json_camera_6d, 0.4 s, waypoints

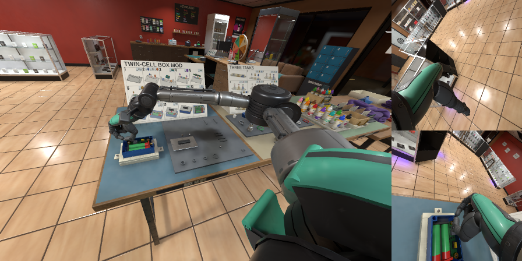R -266 36 490, -15 79 59, -97 -22 6, 0, tips 18 36 106, 19 54 108, 6 45 63, -10 42 56, -22 42 51. L -548 38 21, -10 80 59, 95 26 -19, 96, tips 15 12 123, 21 -106 124, 4 -106 125, -13 -107 122, -28 -104 102. Base. Head -40 30. Camera 392, 9 -80 -59
{"right": {"position": [-0.266, 0.036, 0.490], "rotation": [-0.179, 0.567, -0.804, -0.973, -0.224, 0.059], "gripper": 0.000, "thumb": [0.018, 0.036, 0.106], "index": [0.019, 0.054, 0.108], "middle": [0.006, 0.045, 0.063], "ring": [-0.010, 0.042, 0.056], "little": [-0.022, 0.042, 0.051]}, "left": {"position": [-0.548, 0.038, 0.021], "rotation": [0.307, -0.541, 0.783, 0.947, 0.256, -0.194], "gripper": 0.096, "thumb": [0.015, 0.012, 0.123], "index": [0.021, -0.106, 0.124], "middle": [0.004, -0.106, 0.125], "ring": [-0.013, -0.107, 0.122], "little": [-0.028, -0.104, 0.102]}, "base": [0.000, 0.000, 0.000], "head": [-0.704, 0.522]}

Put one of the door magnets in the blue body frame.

{"right": {"position": [-0.266, 0.040, 0.492], "rotation": [-0.179, 0.567, -0.804, -0.973, -0.224, 0.059], "gripper": 0.000, "thumb": [0.019, 0.042, 0.103], "index": [0.020, 0.048, 0.105], "middle": [0.006, 0.045, 0.063], "ring": [-0.011, 0.043, 0.056], "little": [-0.022, 0.042, 0.050]}, "left": {"position": [-0.547, 0.038, 0.021], "rotation": [0.307, -0.541, 0.783, 0.947, 0.256, -0.194], "gripper": 0.096, "thumb": [0.015, 0.012, 0.123], "index": [0.021, -0.106, 0.124], "middle": [0.004, -0.106, 0.125], "ring": [-0.013, -0.107, 0.122], "little": [-0.028, -0.104, 0.102]}, "base": [0.000, 0.000, 0.000], "head": [-0.703, 0.523]}
